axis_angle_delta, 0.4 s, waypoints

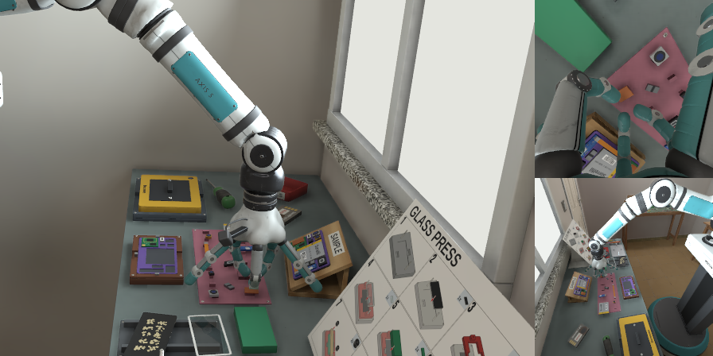R 713 -67 31, 0 1 -100, -6 100 1, 26, tips 0 -21 133, 112 -36 129, 12 17 133, -12 17 133, -113 -37 129. Camera 698 -1165 615, 2 94 -33, 100 1 9

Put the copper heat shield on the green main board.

position: 0.0 0.0 -2.1; rotation: -1.00 0.03 0.01 0.6; gripper: 2.6; thumb: 0.0 0.0 0.0; index: 0.0 0.0 0.0; middle: 0.1 0.0 0.0; ring: 0.0 0.0 0.0; little: 0.1 0.0 0.0
